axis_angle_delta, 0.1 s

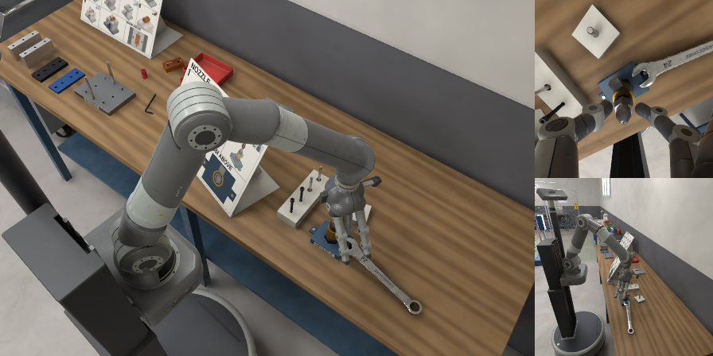R 497 -254 133, 0 0 -100, -49 -87 0, 32, tips 0 -29 176, 30 125 157, 0 27 178, -30 125 157. Base. Camera -120 -546 1237, 43 39 -81, 68 -73 1

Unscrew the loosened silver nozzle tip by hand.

position: 0.0 0.0 0.0; rotation: 0.00 0.00 -1.00 25.5; gripper: 3.3; thumb: 0.0 -0.1 0.0; index: 0.0 0.0 0.0; middle: 0.0 -0.1 0.0; ring: 0.0 0.0 0.0
base: 0.0 0.0 0.0
